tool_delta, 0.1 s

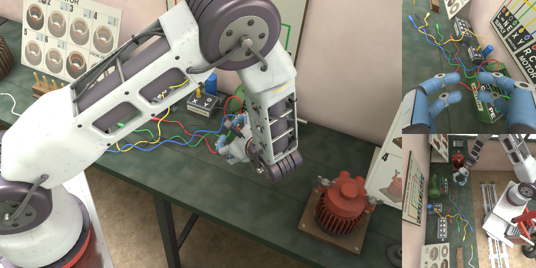R 63 801 675, -31 57 76, 62 -48 62, 27, tips 18 -22 130, 18 22 130, -18 22 131, -18 -21 131. Base. Camera 965, -2 76 65, 100 2 0

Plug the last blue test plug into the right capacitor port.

R518487506522489479499t500499501i500501500m500500500r500500500 B500500500
